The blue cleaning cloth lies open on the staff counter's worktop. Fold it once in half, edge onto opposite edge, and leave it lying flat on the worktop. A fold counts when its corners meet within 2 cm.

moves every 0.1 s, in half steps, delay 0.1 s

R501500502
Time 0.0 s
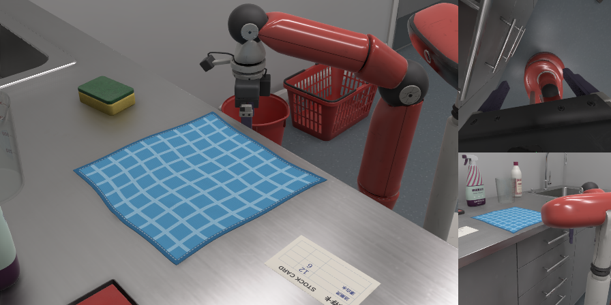C535 R509664505500600500508500600110e588640509

R501494502
R501482502e500484500
R501468502e500466500
R501454502e500456500
R501448502e496456500
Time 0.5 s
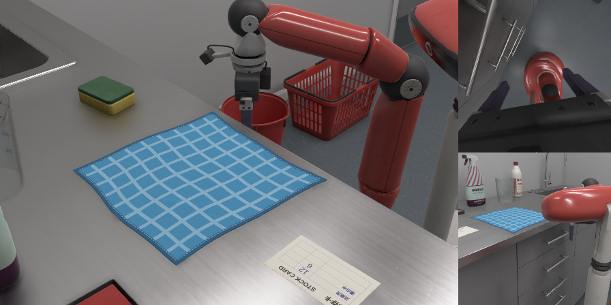C535 R509657505500600500508500600110e588634509

R501450502e496458500
R499458503e498460501
R501458502e500460500
R501460502e500460500
R501460502e500460500
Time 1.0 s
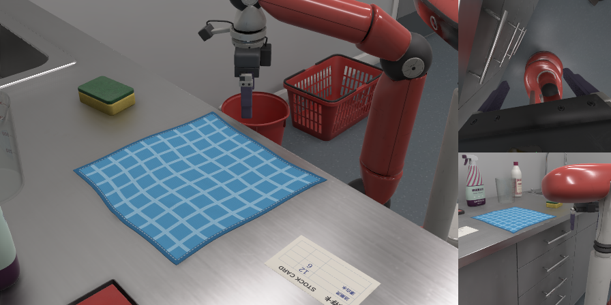C535 R509646505500600500508500600110e587625509

R501462502e502460499
R500470500e504460500
R501484502e504472500
hold
hold
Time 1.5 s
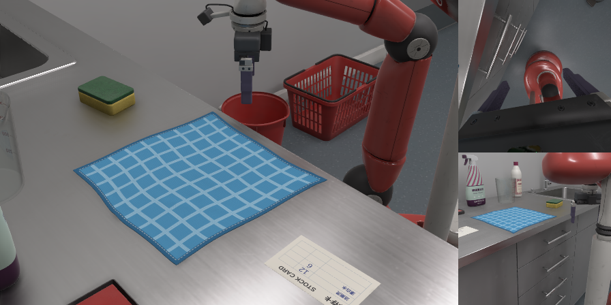C535 R509639505500600500508500600110e588615509

hold
hold
R494476501499492507487
R488454500501484513474
R486442496500478516500
